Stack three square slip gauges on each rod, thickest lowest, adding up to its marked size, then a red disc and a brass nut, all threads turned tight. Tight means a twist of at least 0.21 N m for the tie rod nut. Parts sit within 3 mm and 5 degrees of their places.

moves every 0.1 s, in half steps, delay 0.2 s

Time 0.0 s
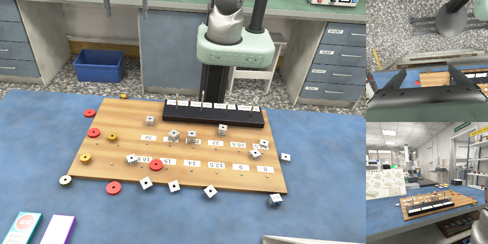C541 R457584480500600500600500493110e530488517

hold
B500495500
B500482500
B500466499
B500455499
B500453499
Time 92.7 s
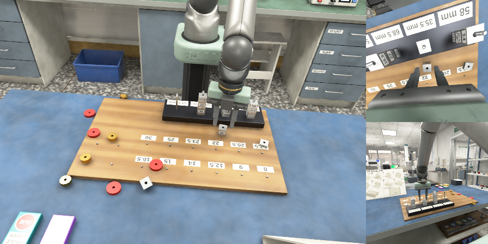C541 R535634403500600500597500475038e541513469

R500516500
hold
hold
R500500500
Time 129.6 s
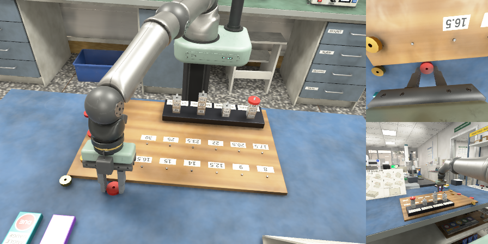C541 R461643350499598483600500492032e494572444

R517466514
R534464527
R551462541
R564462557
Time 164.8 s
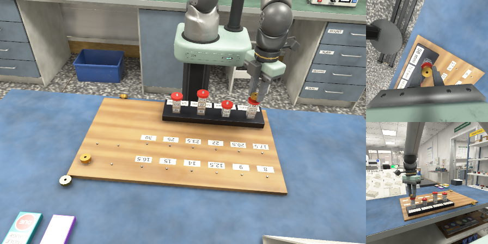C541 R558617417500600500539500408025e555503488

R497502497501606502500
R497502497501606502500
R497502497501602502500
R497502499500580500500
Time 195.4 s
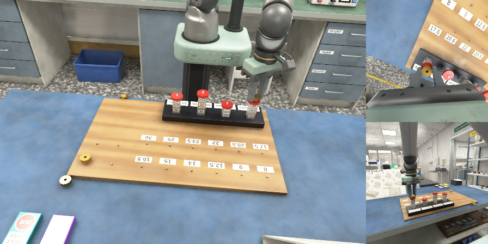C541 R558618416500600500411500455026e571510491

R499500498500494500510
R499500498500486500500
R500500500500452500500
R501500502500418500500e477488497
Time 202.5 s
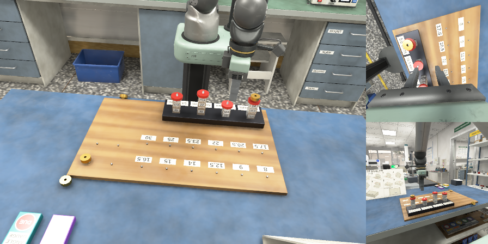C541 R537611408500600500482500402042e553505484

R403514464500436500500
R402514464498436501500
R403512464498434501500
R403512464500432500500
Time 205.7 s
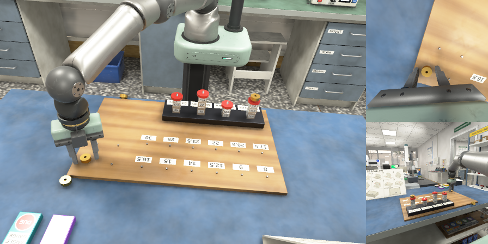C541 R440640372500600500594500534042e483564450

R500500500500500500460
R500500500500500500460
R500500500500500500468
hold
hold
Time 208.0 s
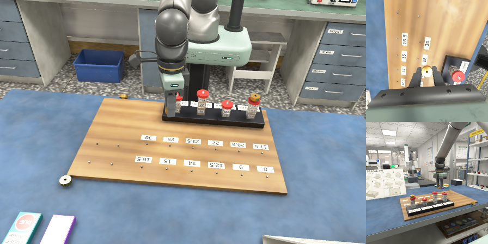C541 R497617399500600496476504597027e506509474

R587474540499432503500
R593474542499432503500
R595478543499434503500
R590494541500440504500
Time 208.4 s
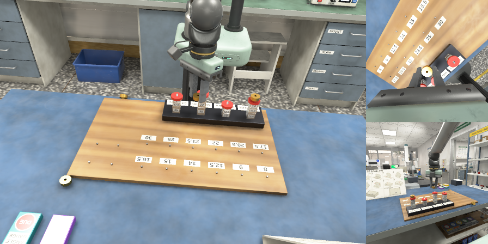C541 R516612408499600494430504571027e511501483

R582512538500448504500
R560534528501460502500
R536546517500470500500
R516542506500482500500
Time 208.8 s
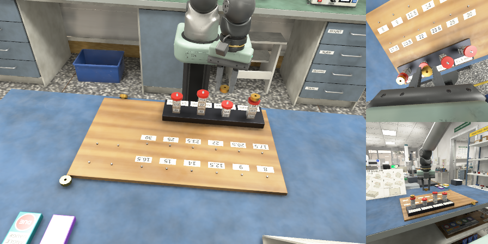C541 R536612416499600493406501534027e517497489

R505528502500492500500
R500514500
R497504499
hold
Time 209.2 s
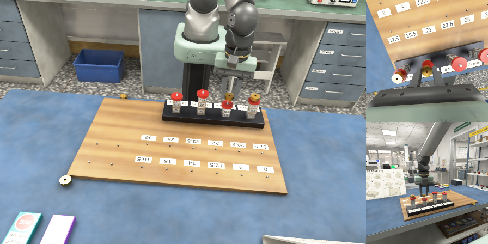C541 R539620418499600494403501522027e517499484

hold
R500508500
R499516498498500501500
R499514498
R500508500
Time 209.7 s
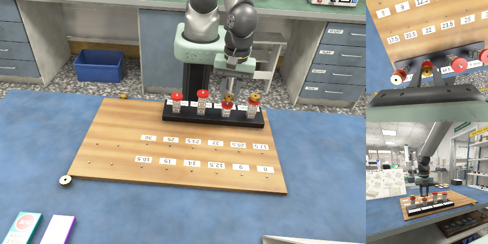C541 R539621418499600493403501523027e517500484

Re506500499
hold
hold
R500502500500518500500
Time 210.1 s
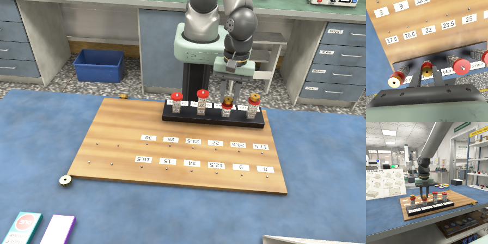C541 R539623418499600493403501523027e518501483

R500502500500540500500
R500502500500570500500
R500502500500594500500
R500502500500604500500
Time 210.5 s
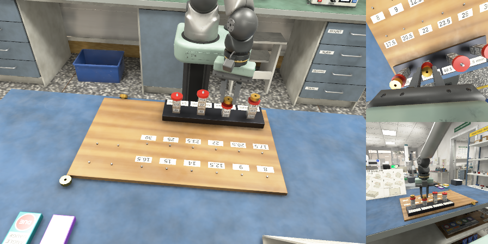C541 R538623418498600493407501536027e520500483

R500502500500606500500
R500502500500608500500
R500502500500608500500
R500502500500606500500
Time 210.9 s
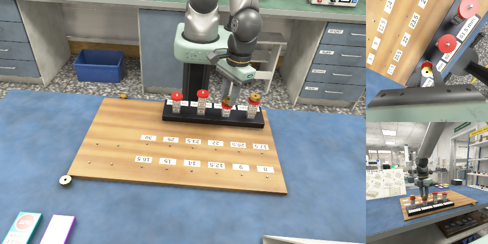C541 R538623418494600496457501590027e527500482

R502502499500606500500
R502502499500608500500e533508496
R502502499500608500500
R502502499500608500500
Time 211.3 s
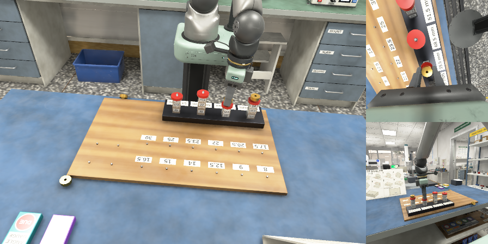C541 R538623418493600502535501594027e533502481

R501502497498608501500
R501502497498606501500
R501502497498606501500
R501502497500608500500
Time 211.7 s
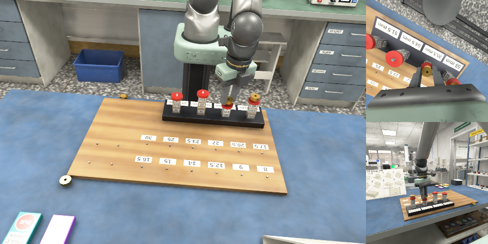C541 R538623418496600507592501538027e539503481

R501502497500608500500
R501502497498606501500
R501502497498606501500e528504505
R499502498500608500500
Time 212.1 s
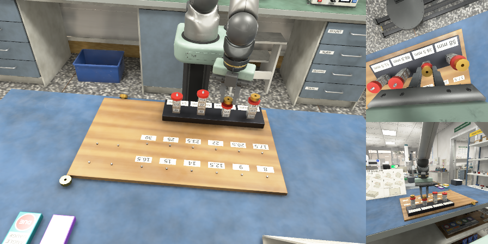C541 R539623418502600507592501460027e543504481

R499502498500608500500
R499502498500606500500
R499502498501606502500
R499502498501606502500
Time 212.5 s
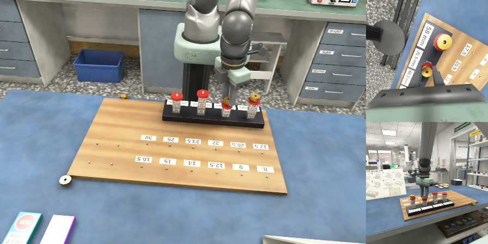C541 R539623418507600503534501406027e548504483

R499502498500606500500
R497502499500606500500e543512509
R497502499500602500500
R497502499500578500500
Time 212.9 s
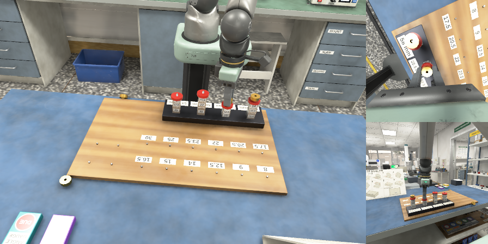C541 R539623418507600497455501411027e555505485

R498500501500552500500
R500500500500526500500
R500500500500508500500
hold
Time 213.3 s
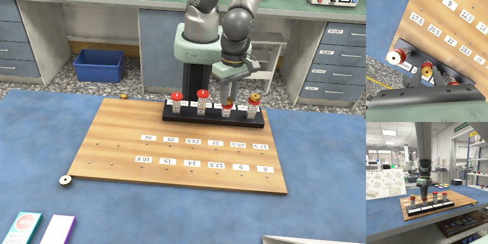C541 R539623418504600494412501452027e563507487

hold
R498502501500496500510
R500502500500490500509
R500500500500478500500
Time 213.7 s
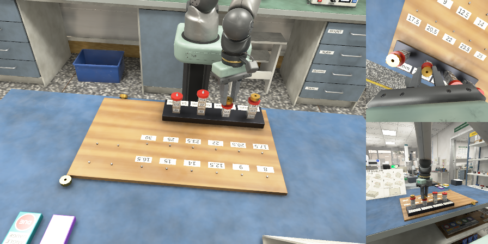C541 R539623418504600494411501455027e563508487

R500500500501460502500
R500500500501434502500
R503500501503410501500
R501498502501398502500
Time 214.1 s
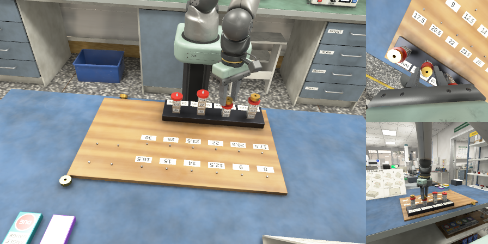C541 R539623418504600495420500440036e561507486

R501500502500396500500
R499500503500396500500
R498500501501398502500e477496493
R500498500501398502500
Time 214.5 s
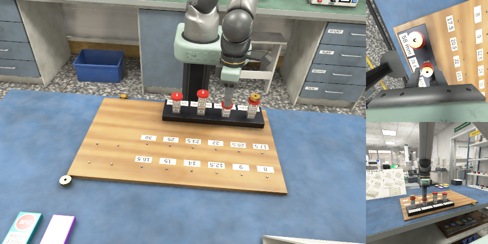C541 R539623418506600499482500402036e553505484

R500500500500396500500
R498500501498396501500
R498500501498398501500
R500500500498398501500
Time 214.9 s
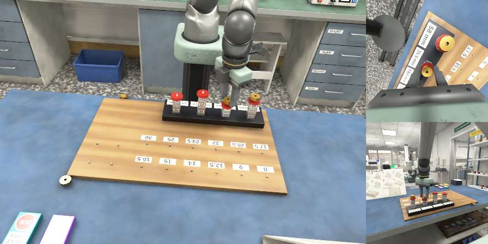C541 R539623418504600503557501418036e547504483

R497500499498396501500
R500500500500398500500
R500500500500398500500
R500500500497396499500
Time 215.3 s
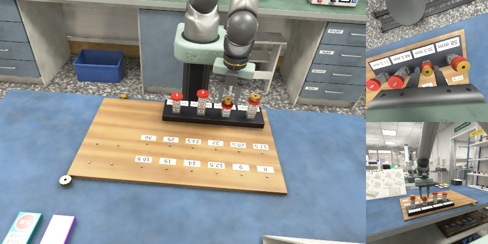C541 R538623418500600503599500483036e541502482

R500500500497396499500e479496503
R499500498500398500500
R500500500500398500500
R500500500499398498500
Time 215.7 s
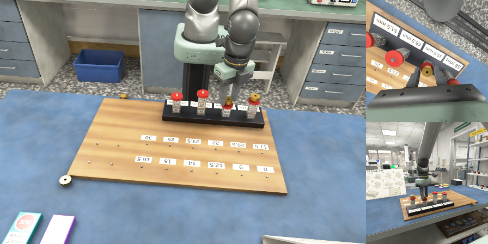C541 R538623418499600501581500558036e536501482

R500500500499396498500
R499500498499396498500
R500500500501398497500
R502500499502398499500
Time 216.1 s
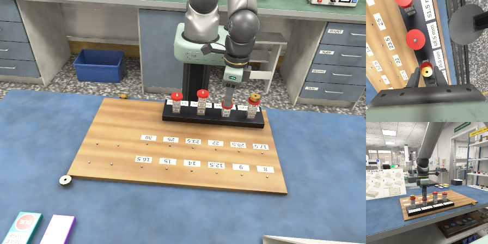C541 R538623418499600500515500599036e529501482

R502500499500402500500
R500500500499424498500
R500500500499450498500
R500500500500474500500
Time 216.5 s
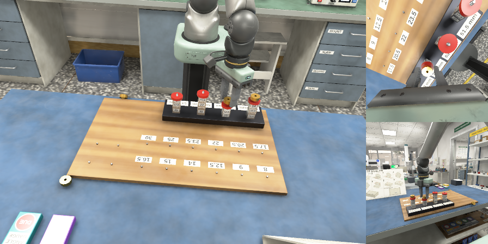C541 R539623418499600500442500581036e522501481

hold
hold
R500500500500504500464
R500500500500510500500
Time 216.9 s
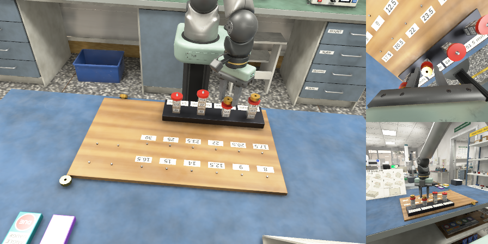C541 R539623418500600500424500565036e520502481

R500500500500522500500
R500500500500540500500
R500500500500568500500e525496502
R500500500500590500500
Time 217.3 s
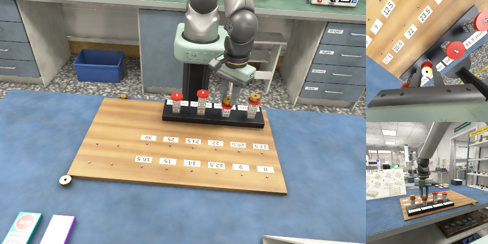C541 R539623418500600500430500571026e521502481

R500500500500600500500
R500500500500604500500
R500500500500604500500
R500500500500602500500
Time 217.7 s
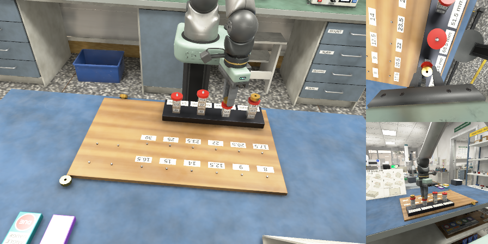C541 R539623418500600500485500599025e526501482

R500500500500604500500
R500500500500604500500
R500500500500604500500
R500500500500604500500e535504504
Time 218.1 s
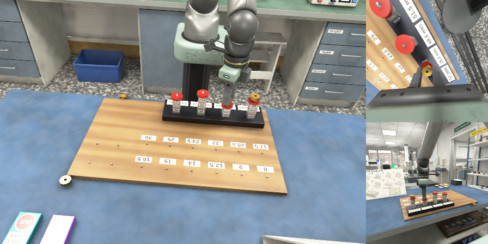C541 R539623418500600500560500580025e533501482

R500500500500602500500
R500500500500602500500
R500500500500602500500
R500500500500604500500
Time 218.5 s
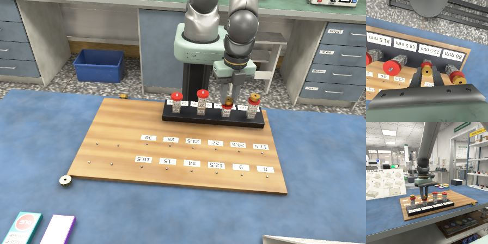C541 R539623418500600500599500513025e540502483

R500500500500604500500
R500500500500604500500
R500500500500602500500e538508503
R500500500500602500500
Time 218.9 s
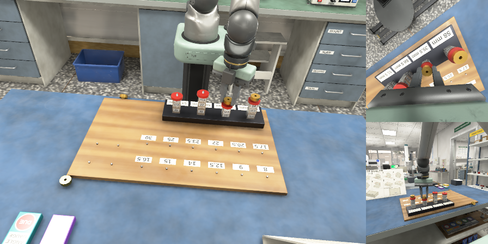C541 R539623418500600500579500438025e546503484

R500500500500604500500
R500500500500604500500
R500500500500604500500
R500500500500602500500
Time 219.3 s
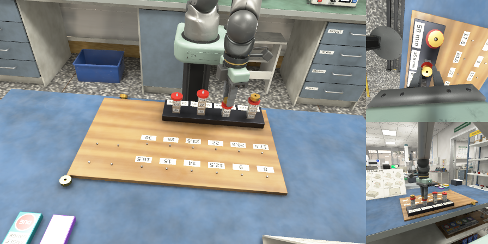C541 R539623418500600500511500401025e554505484

R500500500500602500500
R500500500500600500500
R500500500500578500500e536520502
R500500500501550502500
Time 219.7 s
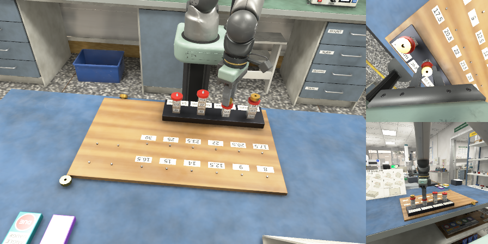C541 R539623418500600500437500422025e562508485

R500500500501524502500
R500500500500508500500
hold
hold
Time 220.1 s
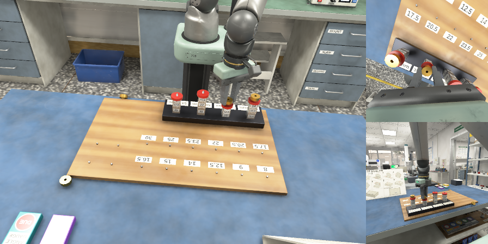C541 R539623418500600500411500455025e567511485

R500500500500496500510
R500500500500488500500
R500500500500466500500
R500500500500444500500
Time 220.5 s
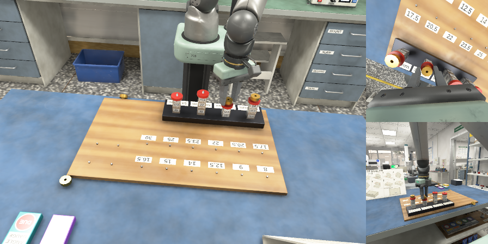C541 R539623418500600500412500453035e567511485

R500500500500420500500
R500500500500400500500
R498500501500394500500
R500500500500392500500
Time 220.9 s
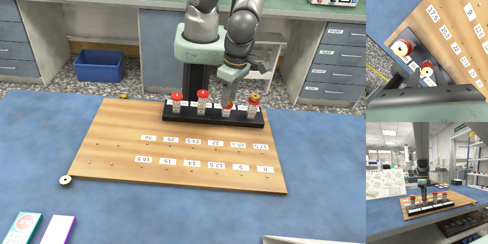C541 R539623418500600500445500417035e563508485

R500500500500392500500
R500498500500392500500
R500498500500392500500
R500500500500392500500
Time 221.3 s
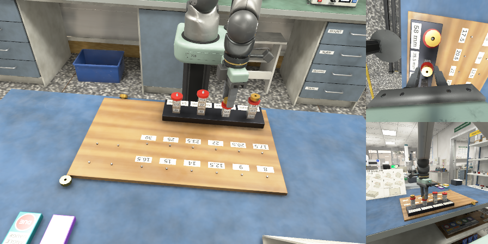C541 R538623418500600500524500403035e553505484

R500500500500392500500
R500500500500392500500e472494497
R500500500500392500500
R500500500500392500500
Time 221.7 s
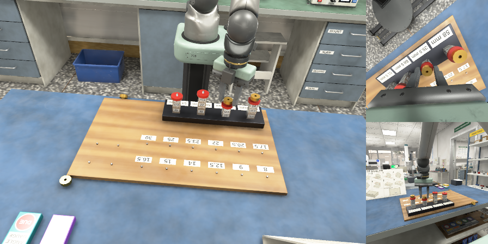C541 R539623418500600500588500453035e545502484

R500500500500392500500
R500500500500392500500
R500500500500394500500
R500500500500394500500
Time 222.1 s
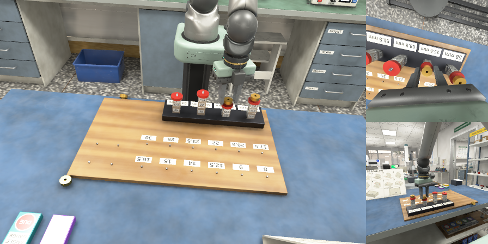C541 R539623418500600500594500533035e538501483

R500500500501392502500
R500500500500392500500
R500500500500392500500
R498500501500392500500e477502497
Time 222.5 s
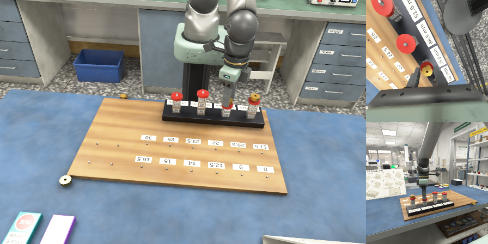C541 R539623418500600500540500592035e531501482

R500500500500392500500
R500500500500392500500
R500500500500392500500
R500502500500396500500
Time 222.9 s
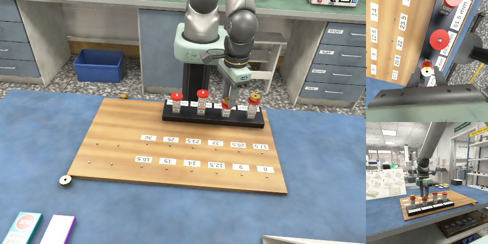C541 R539623418500600500459500591035e525501482

R500500500500412500500
R500500500500432500500
R500500500500462500500
R500500500500488500500
